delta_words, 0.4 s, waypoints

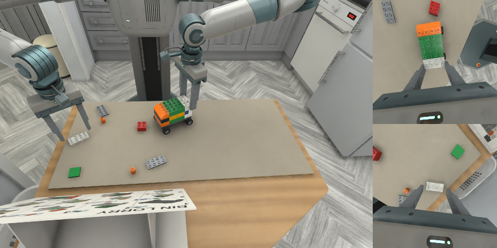R -355 542 442, 0 100 0, -79 0 -61, 76. L 30 498 570, 0 100 0, -50 0 87, 63. Base. Camera 594, 4 74 67, 100 -5 0

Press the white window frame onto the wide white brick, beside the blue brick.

R left 1 down 14 L right 0 tipaway 0 close 10 B500500500
